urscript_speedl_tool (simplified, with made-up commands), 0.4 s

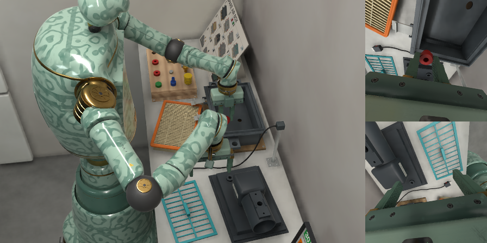R 78 1177 928, 1 100 0, -99 1 -13, 110. L 151 1238 1222, 2 99 -16, 99 1 15, 27. Base. Camera 1397, -1 72 70, 100 1 0

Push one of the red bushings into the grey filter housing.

right: speedl(in_tool([0.000, 0.000, 0.000, 0.00, 0.00, 0.00]), a=5)
right: rq_move(0)
left: speedl(in_tool([-0.130, 0.048, 0.067, 0.01, 0.00, 0.05]), a=5)
left: rq_move(255)
set_base([0.000, 0.000, 0.000])
